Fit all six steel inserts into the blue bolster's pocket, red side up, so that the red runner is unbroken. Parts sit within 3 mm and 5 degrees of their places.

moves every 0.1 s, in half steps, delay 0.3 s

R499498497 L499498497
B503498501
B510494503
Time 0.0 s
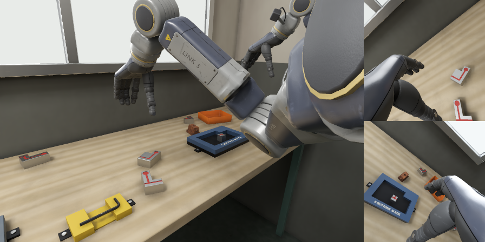C519 R566515439499600500436500577096t515488623i521606624m504606625r487607622l472604602e634520402 L472534383501600506563504422096t515512623i521394624m504394625r487393622l472396602e542532339

B519487505
B529481508
B537476510
B543472512
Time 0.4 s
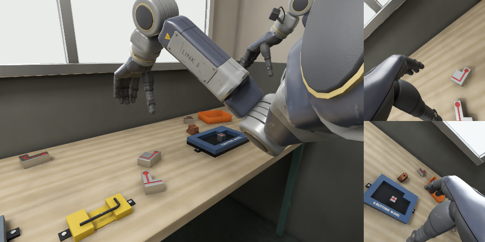C519 R565515441499600500435499576096t515488623i521606624m504606625r487607622l472604602e633520404 L471533384501600506564504423096t515512623i521394624m504394625r487393622l472396602e542532341

B548469513
B551468515
B551467515
L499500494 B549468514
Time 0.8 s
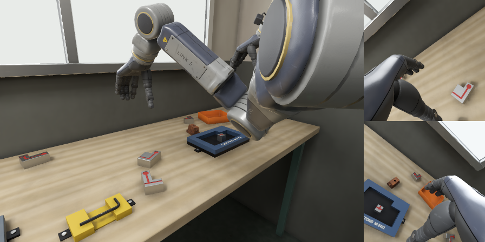C519 R558516465499600500433500574096t515488623i521606624m504606625r487607622l472604602e627520431 L466534405500600506566504425096t515512623i521394624m504394625r487393622l472396602e539531364

B546470513
B542473512
B535477510
B527482507
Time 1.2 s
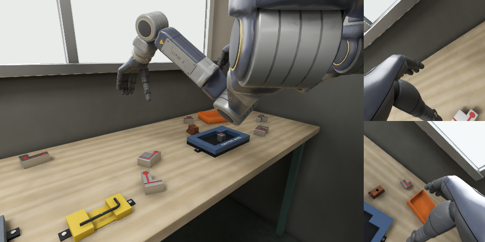C519 R550516490499600499429500571096t515488623i521606624m504606625r487607622l472604602e620520458 L461534426500600505570504428096t515512623i521394624m504394625r487393622l472396602e535532388

B518488505
B509494503
hold
hold
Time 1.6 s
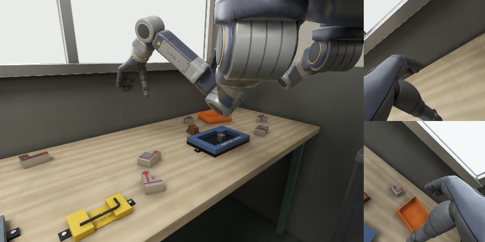C519 R545516504499600499428500569096t515488623i521606624m504606625r487607622l472604602e617520472 L457534437500600505571504430096t515512623i521394624m504394625r487393622l472396602e532532400

hold
hold
hold
hold
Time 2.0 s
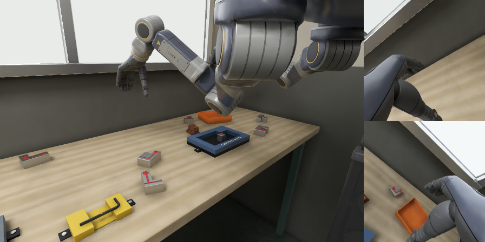C519 R544515504499600500428499569096t515488623i521606624m504606625r487607622l472604602e616520475 L457534437500600506571504430096t515512623i521394624m504394625r487393622l472396602e532532402

hold
R500496493
L501498496
hold
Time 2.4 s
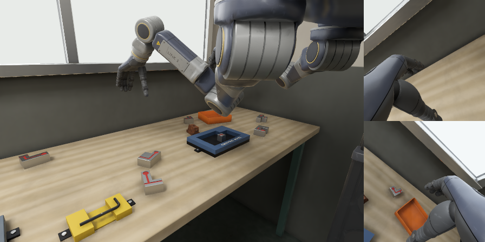C519 R544516505499600499428500569096t515488623i521606624m504606625r487607622l472604602e616520475 L457534438500600505571504430096t515512623i521394624m504394625r487393622l472396602e532532402

E504509
E512525
E517538
E516535
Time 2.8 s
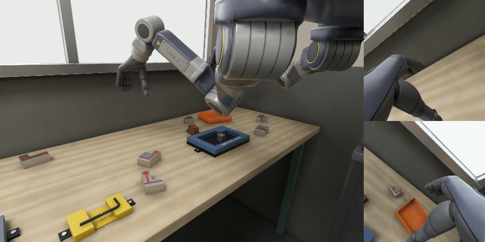C519 R544515504499600500428500569096t515488623i521606624m504606625r487607622l472604602e616520475 L457534438500600506571504430096t515512623i521394624m504394625r487393622l472396602e532532402

hold
hold
hold
hold
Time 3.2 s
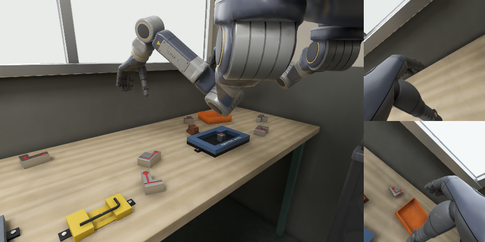C519 R544515505499600500428500569096t515488623i521606624m504606625r487607622l472604602e616520475 L457534438500600506571504430096t515512623i521394624m504394625r487393622l472396602e532532402

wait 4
Ri501500500r500489501l500498501
Ri502500500m501500500r500458494l502476507
Rm502500500r502437467l506446496
Ri502500500m502500500r503449447l507439468
Rr502476456l505461455
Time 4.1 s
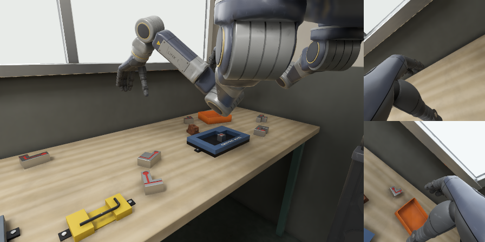C519 R544515505499600500428500569096t515488623i521606624m504606625r487604622l472604603e616520475 L457534438500600506571504430096t515512623i521394624m504394625r487393622l472396602e532532402

Rr501496479l501489465
Rl500501483
Rr500500498
R497500497r500501496l501500497
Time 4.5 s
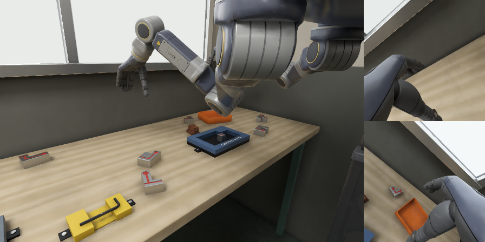C519 R544515505499600500428500569096t515488623i524605624m506606625r490540574l479538577e616520475 L457534438500600506571504430096t515512623i521394624m504394625r487393622l472396602e532532402

R489508498498502499500
R473520501496506499500r500500498e493496502
R458534503493508499500r500500499e492492503
R447548507493512499500e488488505
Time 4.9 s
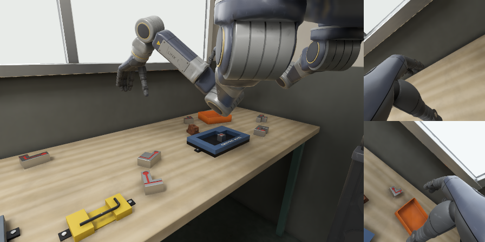C519 R544515505499600500428500569096t515488623i524605624m506606625r490540569l479539560e616520475 L457534438500600506571504430096t515512623i521394624m504394625r487393622l472396602e532532402

R437562509491516498500e482488506
R433576511491518498500e476486506
R433588514494522498500e474482506
R439596516497524497500e472482505
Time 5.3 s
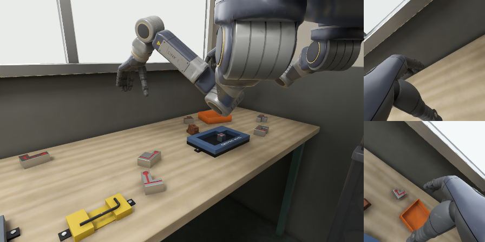C519 R536523506500600495432504573096t515488623i524605624m506606625r490540567l479539560e613519476 L457534438500600506571504430096t515512623i521394624m504394625r487393622l472396602e532532402

R446600520500526497500e468484504
R458600525504526498500e468482504
R470592529508524499500e471480504
R481582531510522501500e472482502
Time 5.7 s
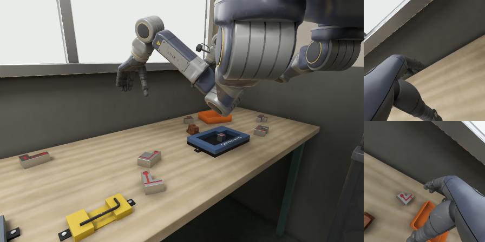C519 R521542509502599489445510583096t515488623i524605624m506606625r490540566l479539560e608515477 L457534438500600506571504430096t515512623i521394624m504394625r487393622l472396602e532532402

R488568532510518501500e473484501
R494552532511516502500e477488499
R498538527510512501500e477490499
R500526518507508501500e486494498
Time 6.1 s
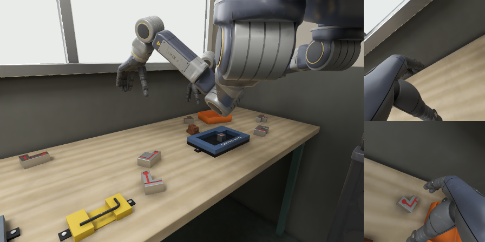C519 R514563516502600492461508592096t515488623i524605624m506606625r490540566l479539560e602511478 L457534438500600506571504430096t515512623i521394624m504394625r487393622l472396602e532532402

R502514510e490496499
R502504501
R500498497502500501500
R500498497
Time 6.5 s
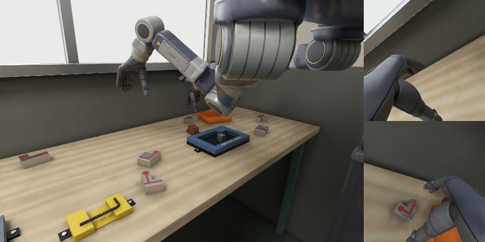C519 R513573523501600499470501595096t515488623i524605624m506606625r490540566l479539560e597508478 L457534438500600506571504430096t515512623i521394624m504394625r487393622l472396602e532532402

hold
hold
hold
R501496496
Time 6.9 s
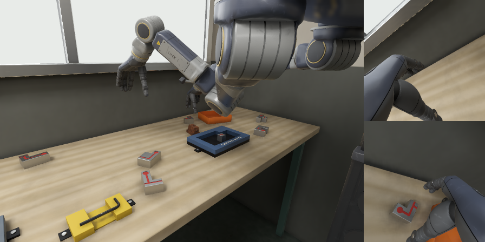C519 R513574523500600500470500595096t515488623i524605624m506606625r490540566l479539560e597508478 L457534438500600506571504430096t515512623i521394624m504394625r487393622l472396602e532532402

R501496493
hold
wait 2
R501500498
R500502500t500504501i500493501m500496500
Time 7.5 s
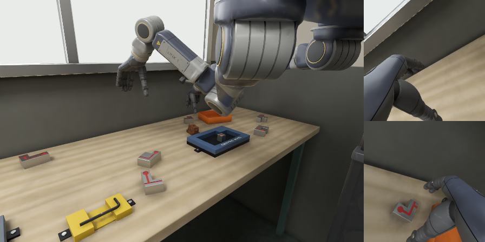C519 R513573523500600500470500595096t515488623i524605624m506606625r490540566l479539560e598508478 L457534438500600506571504430096t515512623i521394624m504394625r487393622l472396602e532532402

R498506499t500512501i500485501m500488500
R498510499t500511501i500486501m500488500
R497510500t500513500i500490500m500488500
R497510500500502500500t500505500i500496500m500495500
R497510500t500505500i500498500m500495500
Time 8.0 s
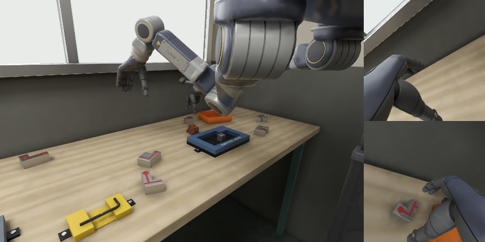C519 R513575523500600500470500595086t515496624i524594626m506599625r490540566l479539560e597509478 L457534438500600506571504430096t515512623i521394624m504394625r487393622l472396602e532532402

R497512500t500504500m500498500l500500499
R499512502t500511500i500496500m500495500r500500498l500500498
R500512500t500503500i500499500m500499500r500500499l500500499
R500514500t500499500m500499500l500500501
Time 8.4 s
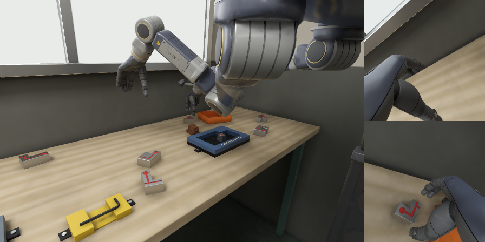C519 R512577524500600500471500596070t515504624i524588626m506590625r490540566l479539560e596510477 L457534438500600506571504430096t515512623i521394624m504394625r487393622l472396602e532532402

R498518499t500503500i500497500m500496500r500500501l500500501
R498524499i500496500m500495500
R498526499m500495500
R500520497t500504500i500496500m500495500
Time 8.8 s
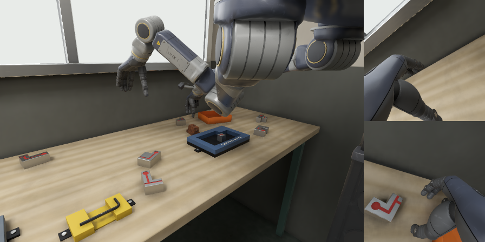C519 R512581525500600499471501596064t515508624i524586626m506588625r490540565l479539559e595512477 L457534438500600506571504430096t515512623i521394624m504394625r487393622l472396602e532532402

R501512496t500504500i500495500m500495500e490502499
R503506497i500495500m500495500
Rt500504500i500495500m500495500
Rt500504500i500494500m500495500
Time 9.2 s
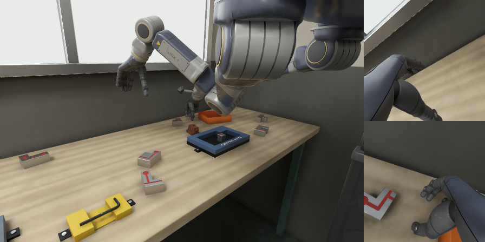C519 R512586525500600499471501596052t515514624i524581626m506581625r490540566l479539560e594515476 L457534438500600506571504430096t515512623i521394624m504394625r487393622l472396602e532532402

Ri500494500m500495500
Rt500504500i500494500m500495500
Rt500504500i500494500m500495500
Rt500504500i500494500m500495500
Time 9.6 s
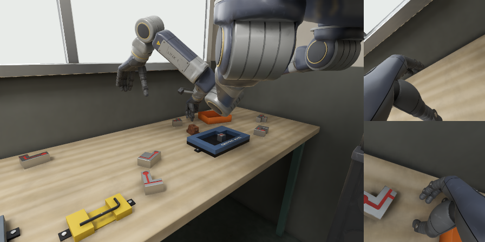C519 R512587525500600500471500596041t515519624i524574626m506575625r490540566l479539560e593515476 L457534438500600506571504430096t515512623i521394624m504394625r487393622l472396602e532532402

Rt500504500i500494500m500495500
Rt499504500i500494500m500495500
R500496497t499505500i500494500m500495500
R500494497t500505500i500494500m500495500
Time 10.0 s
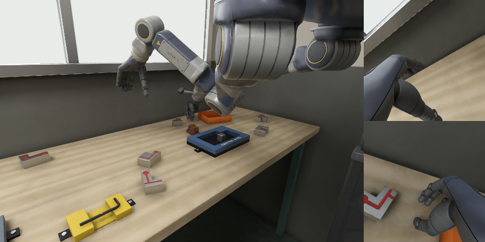C519 R512587525500600500471500596030t516523624i524567626m506568625r490540566l479539560e593515476 L457534438500600506571504430096t515512623i521394624m504394625r487393622l472396602e532532402

R500488497t500497500i500509500m500506500
R501482498t500487500i500519500m501516500
R501476498t500478500i500525500m500524500
R500474497503502500500i500518500m500518500
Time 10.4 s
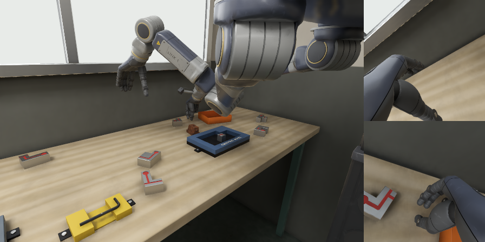C519 R512586525500600500471500596018t515528625i524560626m506563625r490540566l479539560e593515476 L457534438500600506571504430096t515512623i521394624m504394625r487393622l472396602e532532402

R500474497i500510499
R500474497
R500472497
R500474497
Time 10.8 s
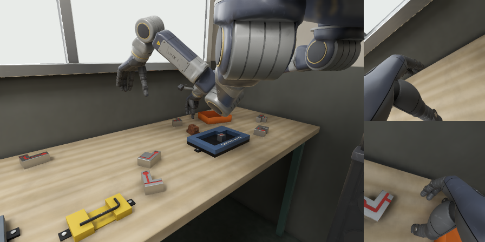C519 R512581525500600501472499596063t515508625i524585626m506586626r490540566l479539560e594513477 L457534438500600506571504430096t515512623i521394624m504394625r487393622l472396602e532532402

R501476496
R501482496
R500488497
hold
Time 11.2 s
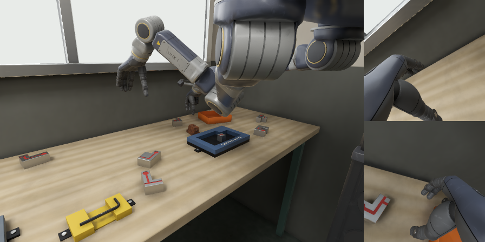C519 R512576525500600501472499596067t515506625i524588625m506588626r490540566l479539560e595510477 L457534438500600506571504430096t515512623i521394624m504394625r487393622l472396602e532532402

hold
R500498497
R494498492e487494500
R483500483
R467502471
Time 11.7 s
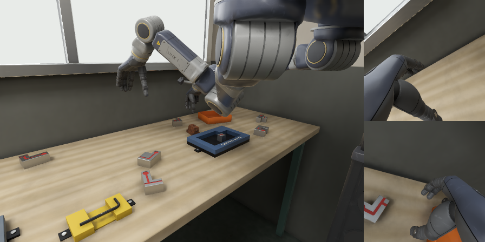C519 R512574525500600501472499596067t515506625i524588625m506588626r490540566l479539560e595509477 L457534438500600506571504430096t515512623i521394624m504394625r487393622l472396602e532532402

R454504461
R449504459500502500500
R452504461e449498486
R464504469e461498487
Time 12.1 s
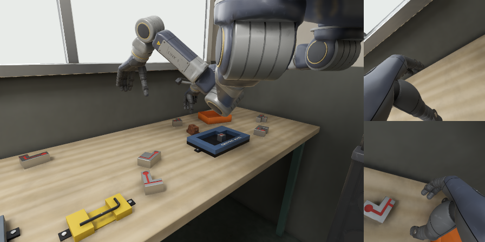C519 R508575522500600501472499596067t515506625i524588625m506588626r490540566l479539560e592509477 L457534438500600506571504430096t515512623i521394624m504394625r487393622l472396602e532532402

R479500479
R490500487
R498498496
hold
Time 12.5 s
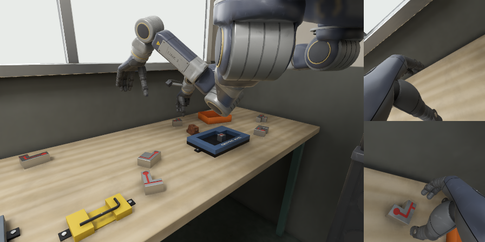C519 R498576514500600501473499596067t515506625i524588625m506588626r490540566l479539560e582509474 L457534438500600506571504430096t515512623i521394624m504394625r487393622l472396602e532532403

hold
R500504500
R498514499
R498524499
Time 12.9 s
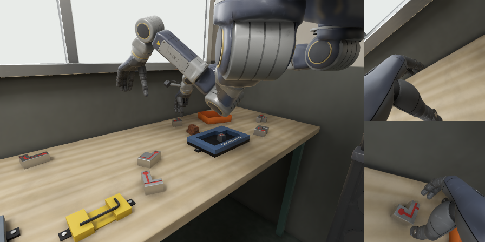C519 R497576513500600500472500596067t515506625i524588625m506588626r490540566l479539560e581509474 L457534438500600506571504430096t515512623i521394624m504394625r487393622l472396602e532532403

R500532500t500504500i500495500m500496500
R501532498t500505500i500494500m500495500
R500528497i500494500m500495500
R501520498t500504500i500495500m500495500
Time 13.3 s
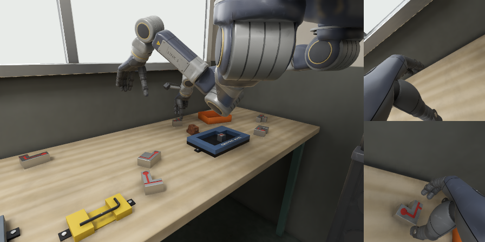C519 R496580513500600500472500596067t515506625i524588625m506588626r490540566l479539560e580511473 L457534438500600506571504430096t515512623i521394624m504394625r487393622l472396602e532532403

R501512498t500504500i500495500m500495500
Rt500504500i500495500m500495500
Rt500504500i500495500m500494500
Rt500504500i499500500m500499500
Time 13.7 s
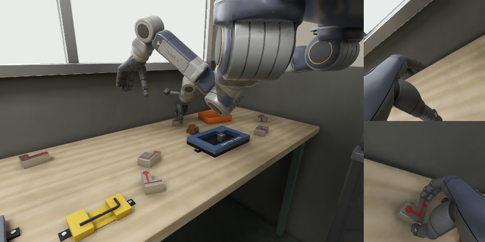C519 R496586514500600500473500596054t515511625i524580625m506581626r490540566l479539560e579515472 L457534438500600506571504430096t515512623i521394624m504394625r487393622l472396602e532532402

Rt500507499i499497500m500496499
Rt501524495i499489498m500489496r500500498l500500498
Rt503538489i499480496m500481494r500500497l501500497
Rt504541487i498479495m500479493
Rt504542486i498477495m499477493r500500497l501501497
Rr500500497
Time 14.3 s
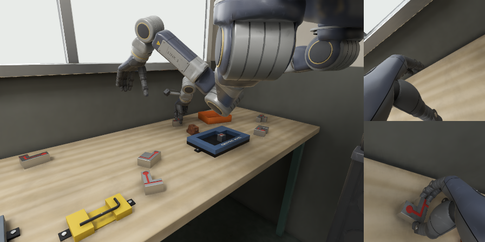C519 R496587513500600500472500596046t515516624i524577625m506577625r490540564l479539558e579515472 L457534438500600506571504430096t515512623i521394624m504394625r487393622l472396602e532532403

R500488497500498500500l500500498
R501476496500494500500r500500497l500500498
R503454497500490500500e512474510
R505438491500488500500t504543485r500501497l500501498e520466514 L501498496
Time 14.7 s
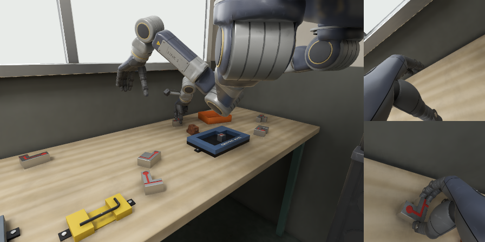C519 R496586513500600500472500596045t515516624i524576625m506576625r490540561l479540555e579515472 L457534438500600506571504430096t515512623i521394624m504394625r487393622l472396602e532532403

R515434473500488500500e531472516
R526444454500488500500e541478517
R536458436500490500500r500501499l500501498e549478516
R545470420500492500500e549484513
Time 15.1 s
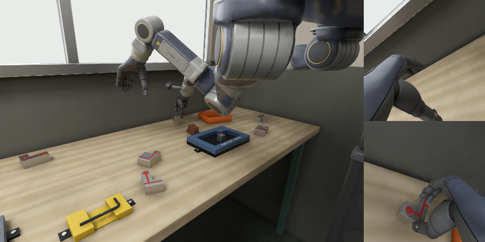C519 R497577512500600500465500594045t515516625i524576625m506576625r490540558l479540553e583511474 L457534438500600506571504430096t515512623i521394624m504394625r487393622l472396602e532532402

R548478410500492500500e549488510
R550482408500492500500r499501499e542492507
R550490408498492499500e536496504
R550494411498490499500e534498503
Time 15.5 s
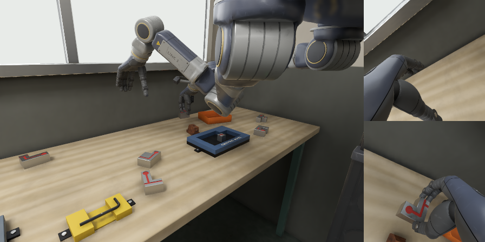C519 R505569497500600501458499591045t515516625i524576625m506576625r490541557l478542551e594506478 L457534438500600506571504430096t515512623i521394624m504394625r487393622l472396602e532532402

R551498409498490499500e530502502
R550498408497492500500e521504500
R548500407497492500500e514506499
R548502410500492500500e508508499
